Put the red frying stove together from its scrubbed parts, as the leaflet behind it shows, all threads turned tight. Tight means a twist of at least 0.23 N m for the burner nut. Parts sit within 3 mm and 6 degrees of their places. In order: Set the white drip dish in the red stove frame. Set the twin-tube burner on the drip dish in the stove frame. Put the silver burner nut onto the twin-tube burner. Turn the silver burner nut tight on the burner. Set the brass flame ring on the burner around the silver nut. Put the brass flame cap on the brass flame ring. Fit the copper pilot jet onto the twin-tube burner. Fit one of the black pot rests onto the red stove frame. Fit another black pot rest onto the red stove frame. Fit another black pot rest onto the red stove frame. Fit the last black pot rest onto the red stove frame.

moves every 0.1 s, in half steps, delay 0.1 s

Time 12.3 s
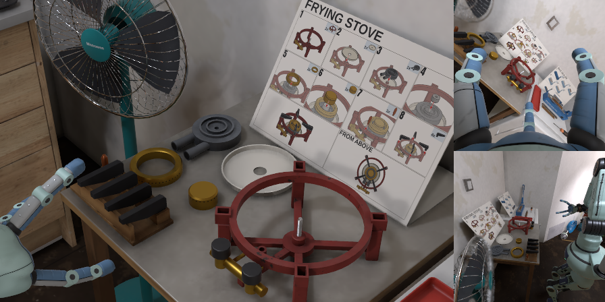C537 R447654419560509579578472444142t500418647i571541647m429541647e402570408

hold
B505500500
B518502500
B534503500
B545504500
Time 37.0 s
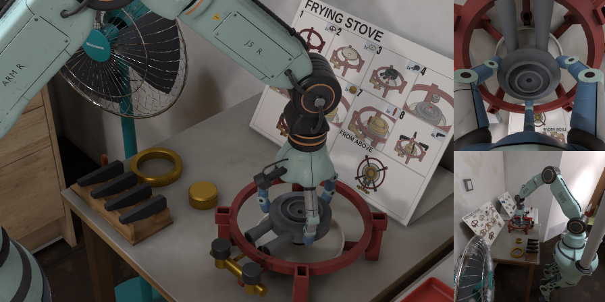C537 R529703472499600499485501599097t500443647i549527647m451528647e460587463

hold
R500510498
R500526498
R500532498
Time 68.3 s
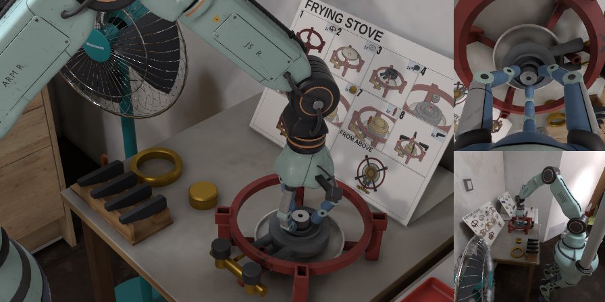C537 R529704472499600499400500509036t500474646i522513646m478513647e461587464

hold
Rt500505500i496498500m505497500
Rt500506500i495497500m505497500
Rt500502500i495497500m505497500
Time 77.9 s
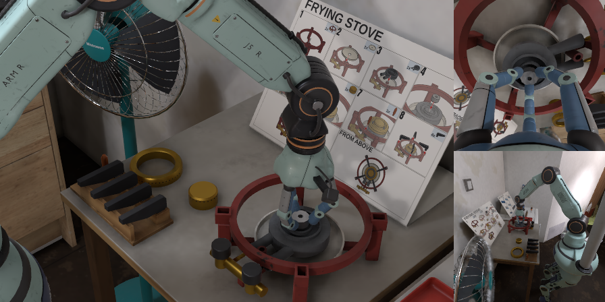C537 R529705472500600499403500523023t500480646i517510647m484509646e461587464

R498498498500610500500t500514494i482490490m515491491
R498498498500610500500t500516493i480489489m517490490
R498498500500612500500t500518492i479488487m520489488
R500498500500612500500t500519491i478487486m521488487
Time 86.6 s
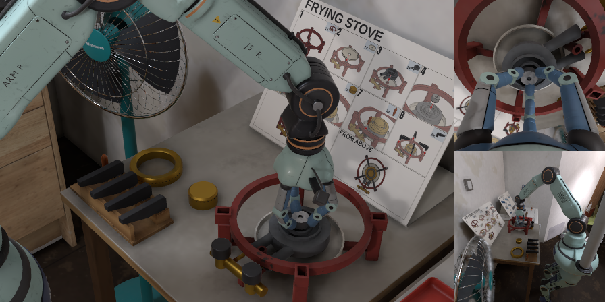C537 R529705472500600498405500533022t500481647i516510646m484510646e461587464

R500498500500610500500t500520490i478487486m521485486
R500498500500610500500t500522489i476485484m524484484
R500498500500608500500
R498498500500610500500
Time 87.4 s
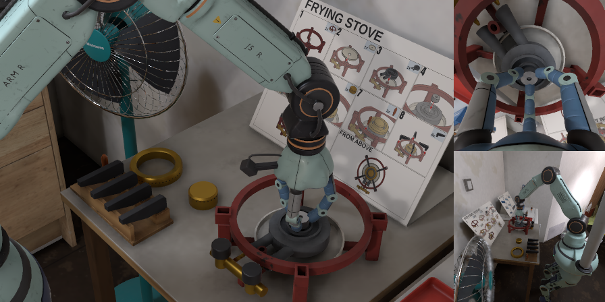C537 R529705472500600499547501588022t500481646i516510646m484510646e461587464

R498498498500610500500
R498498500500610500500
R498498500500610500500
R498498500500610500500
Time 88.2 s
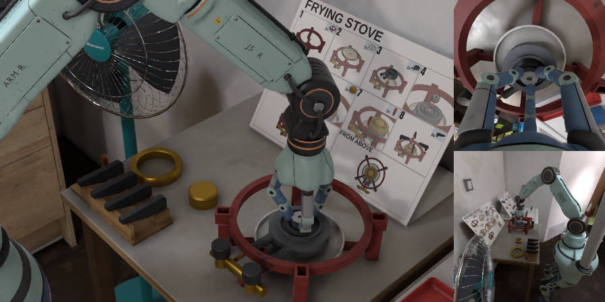C537 R529705472499600499585500447022t500481646i517509646m485512646e461587464

R500498502500566500500
R500498502500526498500
Ri473489484m518478485
R500498502500500500500
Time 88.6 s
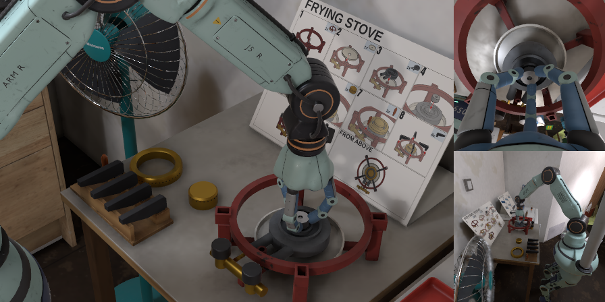C537 R529705472500600499550499413022t500481647i519507646m487513646e461587463

Ri472490483m517477484
hold
R500498502500508500500t500521489i473491484m516476485
R500498502500540500500t500520490i473491485m515476486
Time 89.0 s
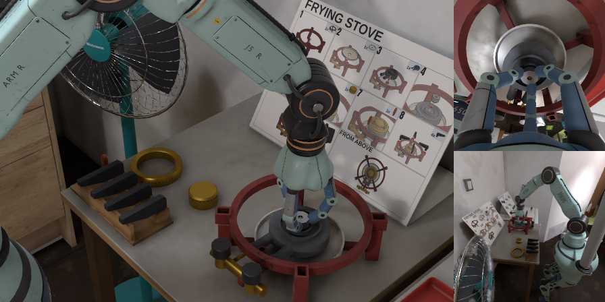C537 R529705472500600499550499414022t500481646i518508646m487513646e461587463

R500498502500568500500t500519490i474492485m514476486
R500498502500552498500
R502498502500522498500i473495486m513477487
Rt501517491m516488489
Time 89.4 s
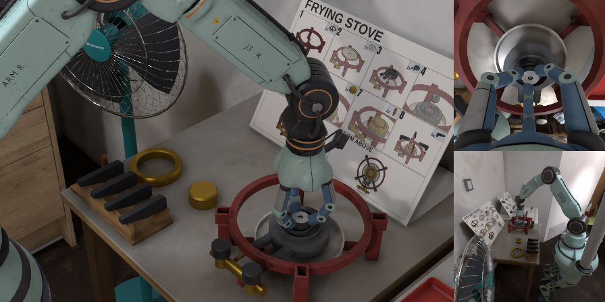C537 R528705472500600499520499402022t500482646i520507646m483505645e461587463

hold
R504498499500508500500t501517492i472496486m517489490
R504498499500540500500t501517492m517489490
R504498499500568500500
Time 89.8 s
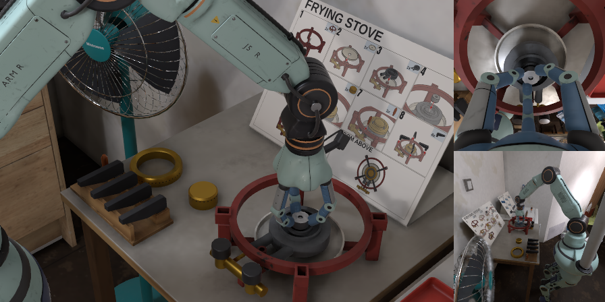C537 R528705472500600499516499401022t500482646i520507646m484505645e461587464

R503500497500554500500
R501500496t501515492i471499486m518484488
Rt501515492i471502486m517482487
hold
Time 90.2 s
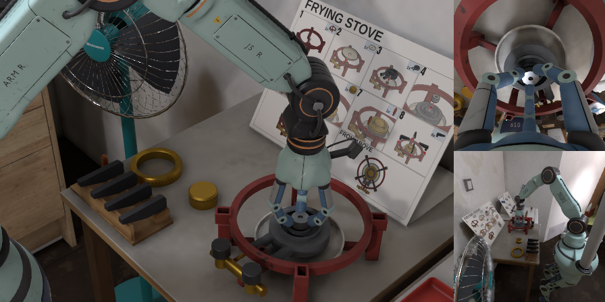C537 R529705472499600499483499401022t500483646i520504646m483510646e461587464

R499500496500508500500t501515492i470504486
R499500496498540500500
R499500496498568498500
R499500496500554498500t501514493m517480487
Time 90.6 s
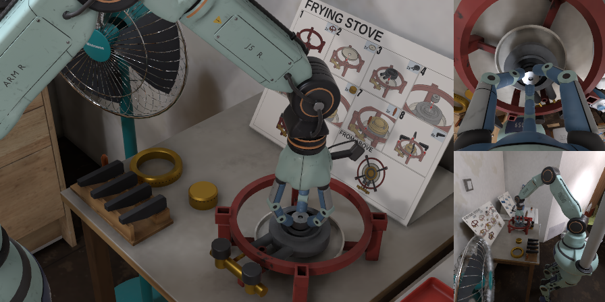C537 R529705472499600499472499404022t500483646i519504646m483511646e461588464

Rt501512494m521487487
Rt501511495m522487487
hold
Rt501508496i476502490m517490491
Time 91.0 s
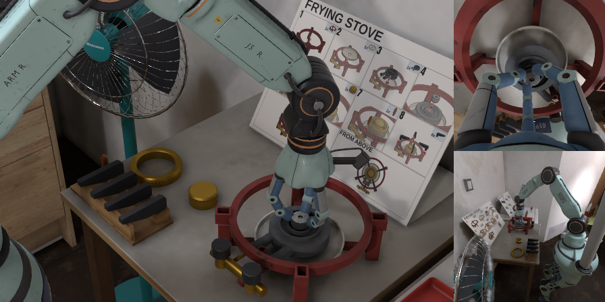C537 R529705473500600499451499413020t500485645i519502645m482506645e461588464

Rt500503499i493500498m506496498
Rt500499500i501501500m499500500
Rt500497500i502503500m497502500
Rt500496499i503505500m495503500
Rt500494500i503509501m495506501
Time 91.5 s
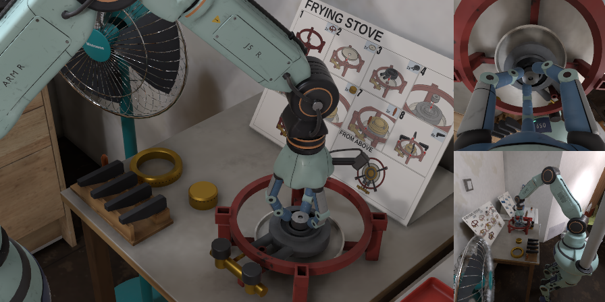C537 R529705472500600499450499413027t500480646i523502645m480507646e461587464

Rt500493500i502509501m498505501
Rt500494501i500507501
R500496500t500493500i503507500m496505500
R498472500t500483500i514511500m485510500
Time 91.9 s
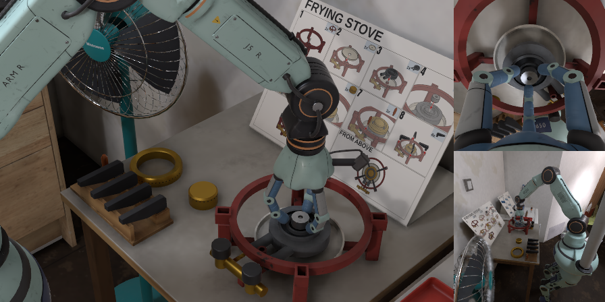C537 R529705472500600499450499413038t500473646i524512646m477512646e461587464

R497448503500496500500t500473500i524515500m476515500
R484440512501474496500t500468500i529517500m471517500
R471446525502452489500
R458464534501436485500
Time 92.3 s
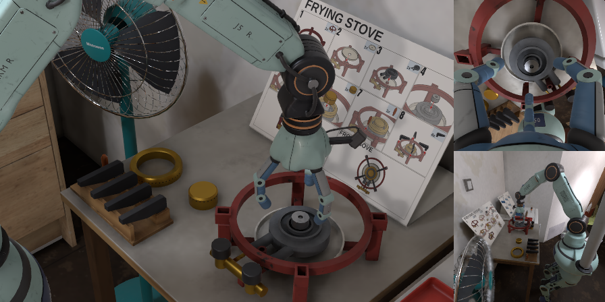C537 R527695474503600500462501408100t500441647i550528647m450528647e456583463

R455482536499428484500
R455494536498424482500i501501500
R455500536496424480500
R453504539494424481500
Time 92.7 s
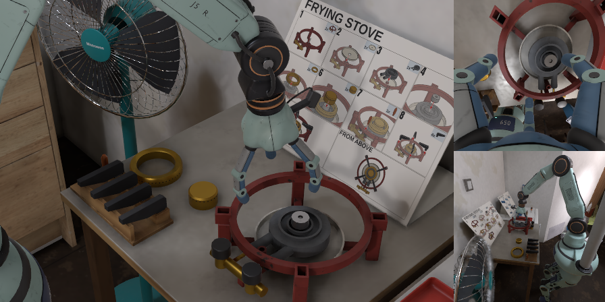C537 R518691482515599503515501401114t500435646i557532646m443532647e443574464

R453506539494426481500
R455510538492426483500
R455512538488424484500
R455514538487424486500
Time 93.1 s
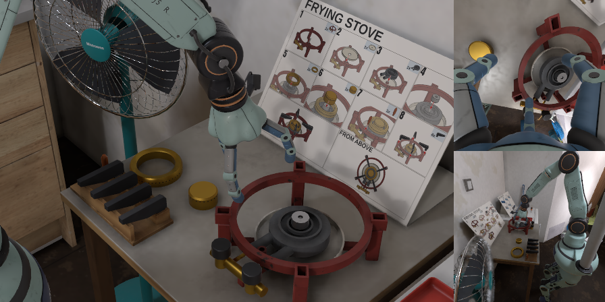C537 R508692491525596508565490425115t500435646i557533647m443532647e434570465

R455516538487424486500
R455516538485424489500
R455516538484424491500
R456518540482424494500
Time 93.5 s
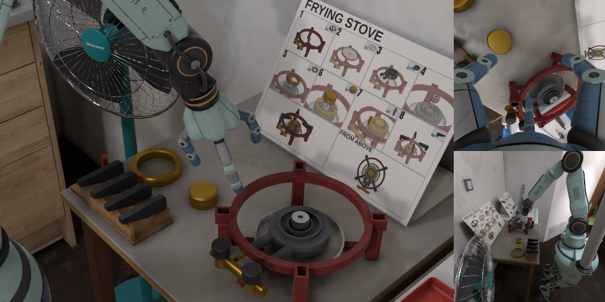C537 R498695499528595513594476474115t500435646i557533647m443532647e431569466

R456520540483424496500
R454520541483424498500
R456520540481424498500
R458522540482424500500
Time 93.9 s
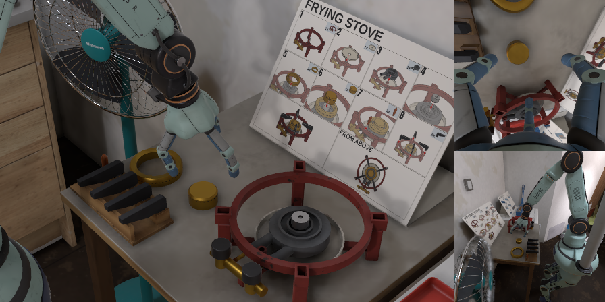C537 R488700508523596515591474532115t500435646i557533647m443532647e430569469

R456522542482424502500
R456522542482426504500
R456524540483424506500
R458524540483424506500
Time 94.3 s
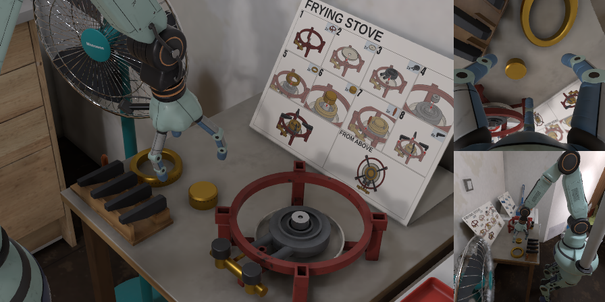C537 R479705517514598511558483579115t500435646i557533647m443532647e432571475

R458524540483424508500
R458526542485424507500
R459528540488426509500
R465528534492436508500
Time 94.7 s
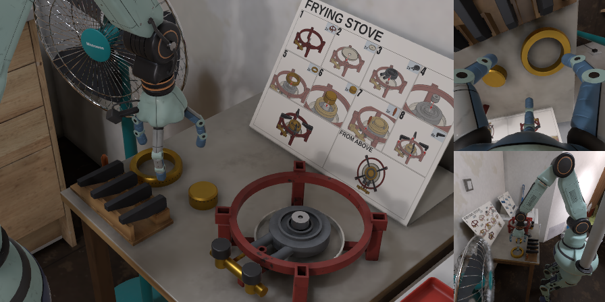C537 R469710526504600504506496600115t500435646i557533647m443532647e434575483

R471526527493450506500
R485516514497472503500
R495506503
R500502498
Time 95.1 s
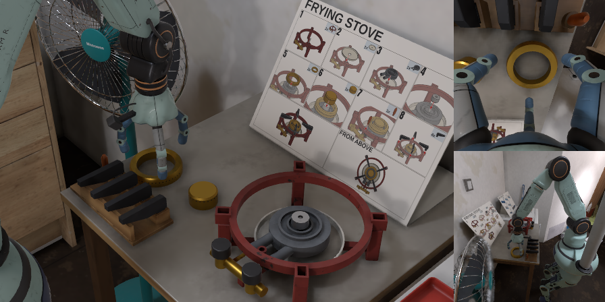C537 R464715531500600500475500597115t500435646i557533647m443532647e435580490

hold
hold
hold
hold
R497516505
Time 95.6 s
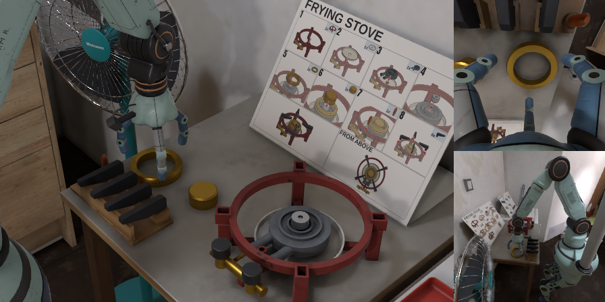C537 R464715530500600500476500597115t500435646i557533647m443532647e436580490

R494532510
R495538507
R500534502
R502522500
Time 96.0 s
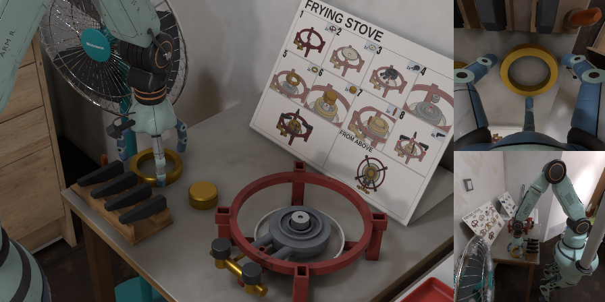C537 R463721532500600500476500597115t500435646i557533647m443532647e438583494

R500508498
hold
Rt500506500i495497500m505497500
Ri491495500m509495500
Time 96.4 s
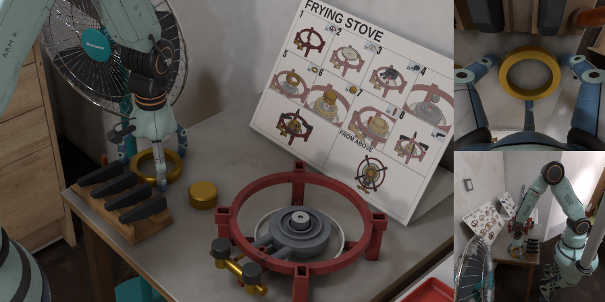C537 R463723531500600500476500597114t500435646i557533647m443532647e439584496

Ri495498500m504498500
Ri495498500
Ri500501500
Rt500502500
Rt500504500
Rt500501500i498499500m502499500
Rt500509500i486492500m514492500
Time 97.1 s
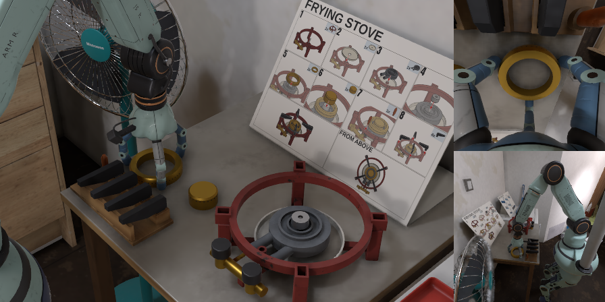C537 R464723531500600500476500597101t500442646i551530646m449529647e439584496

Rt500519499i474485497m526485497
Rt500525498i468481495m532482495
Rt500523498i471483495m529483495
Rt500520498i474485496m527485496
Rt500518499i476487498m524486498
Rt500516499i479488498m521488498
R500496500t500513500i482490499m518490499
R502474498t500512500i484491499m517490499
R508446492m516491500
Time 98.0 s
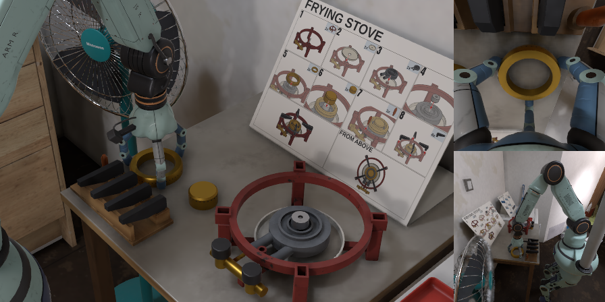C537 R464723531500600500476500597099t500442647i549529647m450529647e439584495

R525430476t500511500i485492500m515491500
R542426460
R558436448i485492499
R567450440t500513500i484491499m517491499
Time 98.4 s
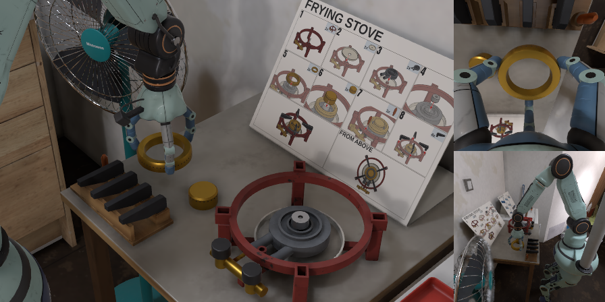C537 R470708525500600500476500597099t500442647i549529647m449528647e435577486

R572462437500502500500
R574470435m517490499
R573474433500502498500i483490499
R575478432t500513499
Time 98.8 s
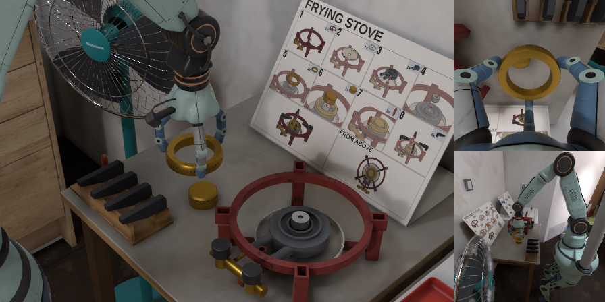C537 R486700511500600501477499597099t500442647i549529647m449528647e436574476

R575482432498502500500
R577488432498502500500
R579490432500502498500
R577494432500502498500
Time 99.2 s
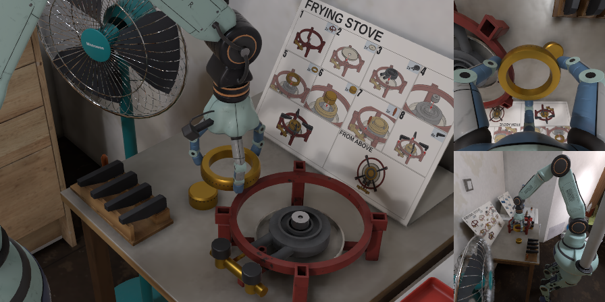C537 R503697496499600500478499598099t500442647i549529647m449528647e442575471

R575498432498502498500
R577502432498502498500
R575508432
R570516438500502498500
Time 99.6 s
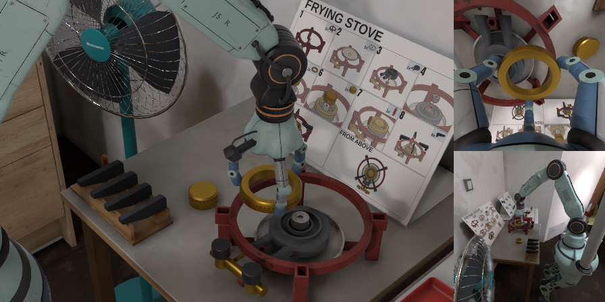C537 R519697481499600500480500598099t500442647i549529647m449528647e450579466

R551526454
R529532475i484491499
R510522492
R502508498
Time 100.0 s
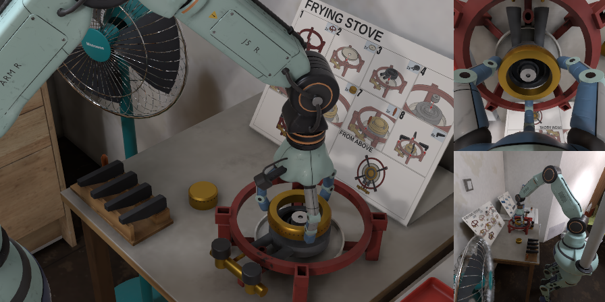C537 R529703472500600500480500598099t500442647i549529647m449528647e459586463

hold
hold
hold
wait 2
R502500502498500502500
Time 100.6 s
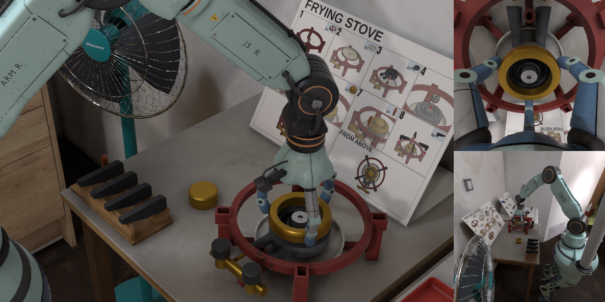C537 R529703472500600500480500598099t500442647i549529647m449528647e460586463

R503504503497500503500
R503508503
R500510500
R500510498
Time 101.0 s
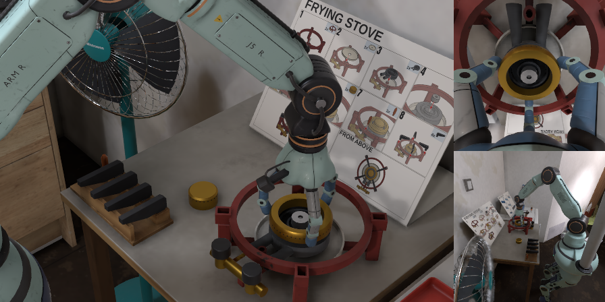C537 R529705472499600498480502598099t500442647i549529647m449528647e461588464

R500510500
hold
R500502500
hold
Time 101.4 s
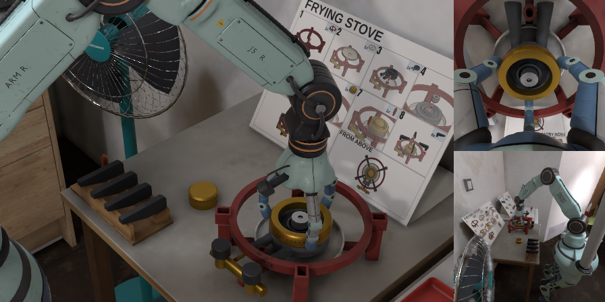C537 R529706472499600498480501598099t500442647i549529647m449528647e462589464

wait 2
Rt500506500i492495500m508495500
Rt500501500i500500501m500500501
Rt500498500i502501500m498501500
Rt500496500i503502500m497502500
Rt500493500i505503500m495503500
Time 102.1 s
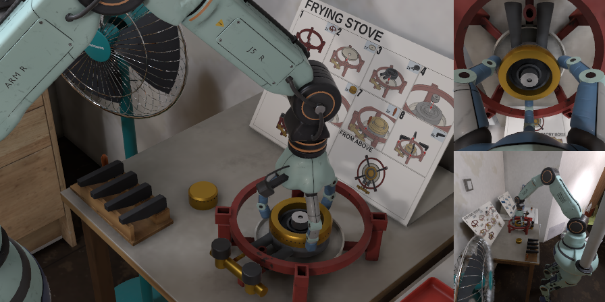C537 R529706472499600498480501598104t500440647i551530647m447529647e462588464

Rt500495500
Rt500498500m499502500
hold
R498486500i500500499
